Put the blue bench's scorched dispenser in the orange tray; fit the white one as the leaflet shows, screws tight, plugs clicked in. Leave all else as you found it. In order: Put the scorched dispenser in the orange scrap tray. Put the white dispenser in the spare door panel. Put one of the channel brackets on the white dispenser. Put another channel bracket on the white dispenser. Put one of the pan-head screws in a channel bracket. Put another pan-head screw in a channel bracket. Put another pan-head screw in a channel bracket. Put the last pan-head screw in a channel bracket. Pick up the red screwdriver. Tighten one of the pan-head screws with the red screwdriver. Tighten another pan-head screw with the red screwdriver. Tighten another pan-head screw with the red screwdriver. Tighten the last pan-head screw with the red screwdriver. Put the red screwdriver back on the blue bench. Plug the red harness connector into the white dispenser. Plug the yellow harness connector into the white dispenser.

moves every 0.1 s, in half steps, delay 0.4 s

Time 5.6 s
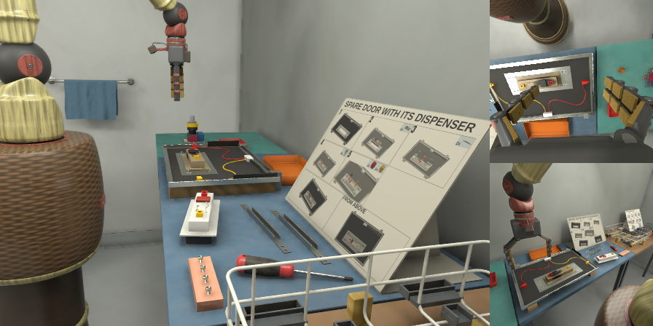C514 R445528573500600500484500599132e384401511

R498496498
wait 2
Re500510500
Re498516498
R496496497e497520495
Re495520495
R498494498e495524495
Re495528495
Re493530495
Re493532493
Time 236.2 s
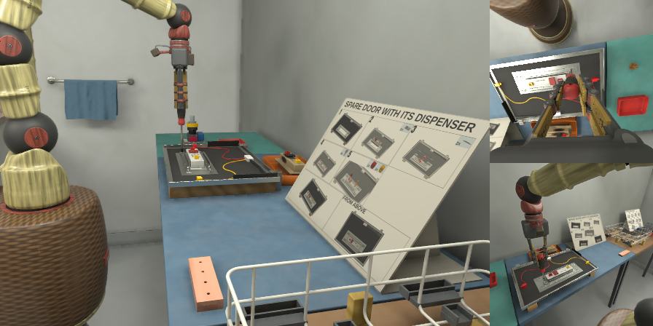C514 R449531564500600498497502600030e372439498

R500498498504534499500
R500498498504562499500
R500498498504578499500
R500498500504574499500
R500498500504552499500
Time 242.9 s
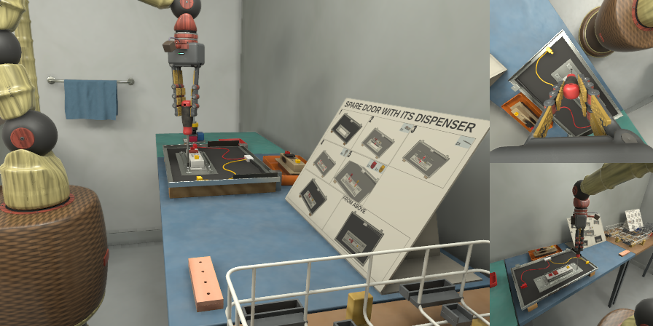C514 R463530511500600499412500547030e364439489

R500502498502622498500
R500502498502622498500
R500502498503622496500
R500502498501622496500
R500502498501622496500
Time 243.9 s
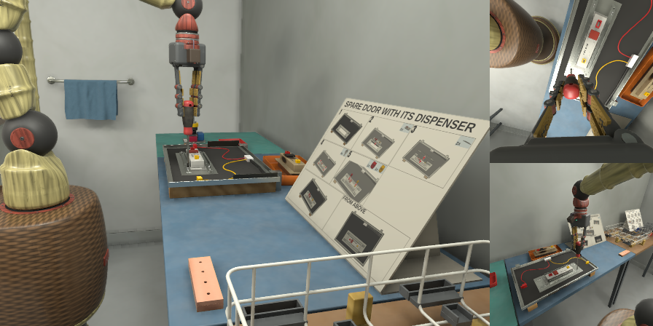C514 R463530511499600499587501549030e365439490

R498500498500614498500
R498494498500574498500
R498488498500522498500
R498488498500458498500
R498492498500410498500
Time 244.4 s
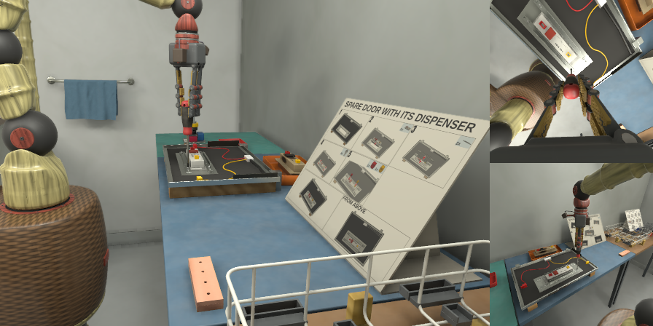C514 R463530511499600500585501447030e364439489

R498496498500384500500
R498496500500380500500
R498496500500380500500
R498496500500380500500
R498496498500378500500
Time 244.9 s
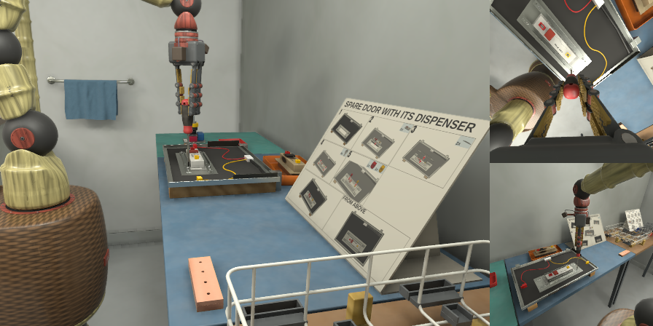C514 R463529511500600500594500465030e363439489

R498496498500378500500
R496496497500378500500
R496496497500380500500
R496496497500380500500
R496498497500378500500
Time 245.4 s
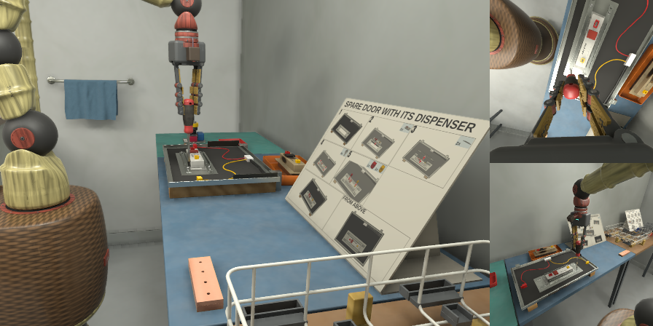C514 R464529511500600500576500565030e363439489

R496498497500378500500
R498496498500378500500
R498496498500380500500
R498496498500380500500
R497498495500378500500
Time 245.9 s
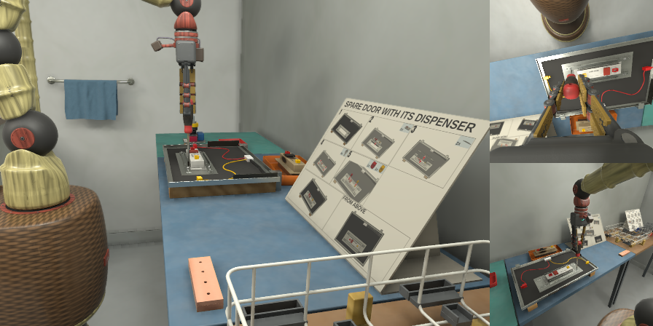C514 R463529511500600500479500598030e363439489

R497496495500378498500
R497496495500378498500
R498496498500380500500
R498496498498380500500
R501498496500386500500
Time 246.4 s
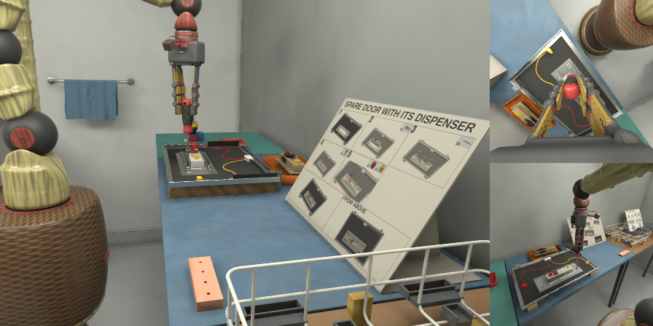C514 R463529511499600500404499528030e363439489

R499502496500426500500
R496508497500470500500
R496506497
hold
R498500498
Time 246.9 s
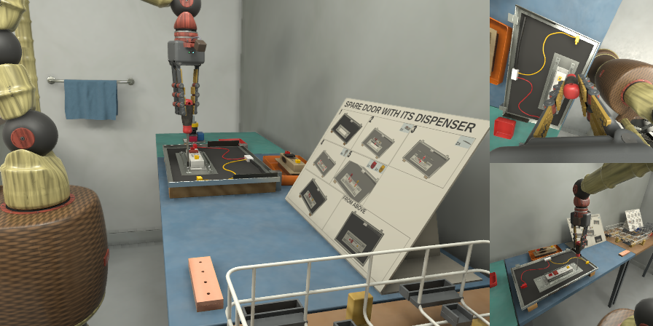C514 R463529511500600500426500433030e363439489

hold
R498500498502508500500
R498500498502548500500
R496500499502592500500
R498500500500616500500
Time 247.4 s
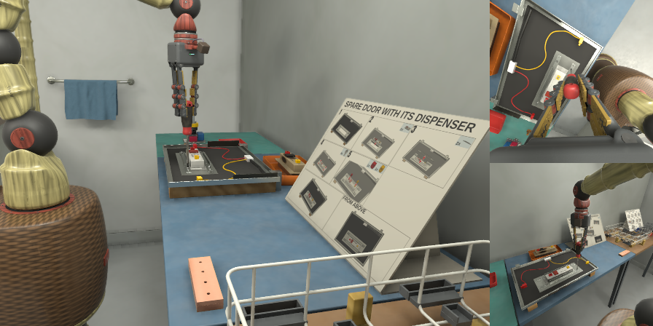C514 R463530511500600500430500429030e363439489

R498500500500622500500
R498500500502624500500
R498500500502624498500
R498500500502624498500
R500500500502624498500
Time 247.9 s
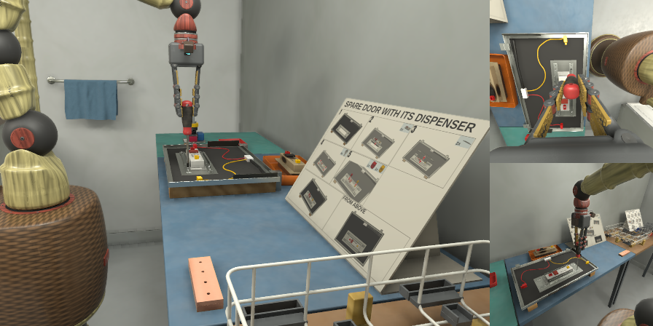C514 R463530511500600499401500483030e363439489

R500500500502622498500
R500500500502622498500
R500500500502624498500
R500500498503624496500
R500500498503624496500
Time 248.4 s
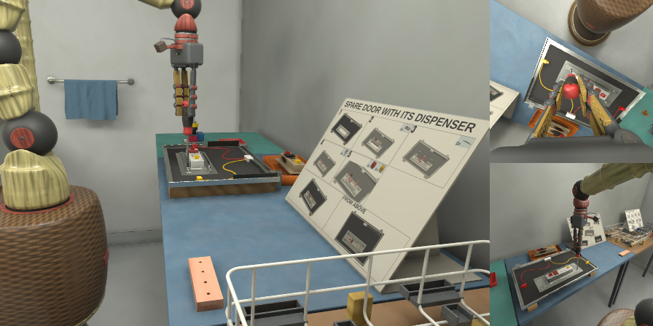C514 R463530511499600499439500579030e364439489

R500500498501624496500
R500500498500624498500
R500502498501622496500
R501500496501622496500
R499500496501624496500
